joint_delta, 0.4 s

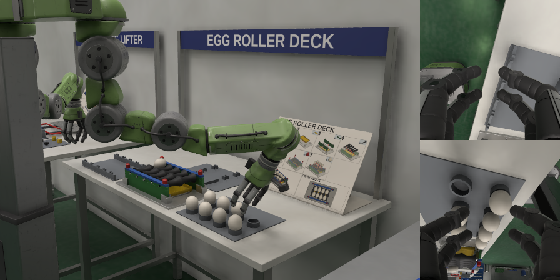R joints 56 0 69 25 132 156 -118, 357 -476 951, 3 47 -88, -100 0 -3, 53, tips 18 -34 147, 18 35 147, -18 34 147, -18 -34 146. L joints 32 15 52 40 129 136 -86, 517 473 989, 0 0 -100, 100 -5 0, 22, tips 18 18 147, 18 -19 147, -18 -19 147, -18 19 146. Torso joints 796. Base. Camera -735 -1071 1434, 81 54 -23, 55 -83 0

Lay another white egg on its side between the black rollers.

R536561386477572405565499t500500500i500500500m500500500r500500500 L500503494505498503498499t500500500i500500500m500500500r500500500 B500500500
